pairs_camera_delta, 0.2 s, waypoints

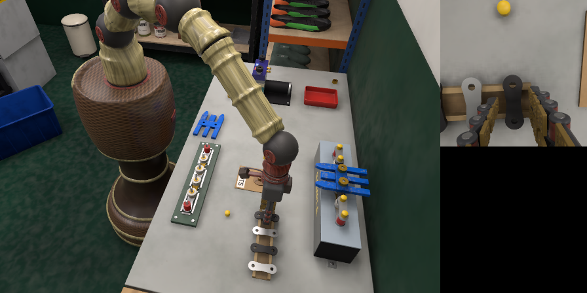R 141 197 903, 0 70 72, 19 -70 68, 39. Base. Camera 1623, 0 -70 -72

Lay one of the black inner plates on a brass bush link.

position x=+0 y=+3 z=+3 rotation rx=-0.1 ry=+0.1 rz=-0.1 | base forward=+0 left=+0 turn_left=+0.0
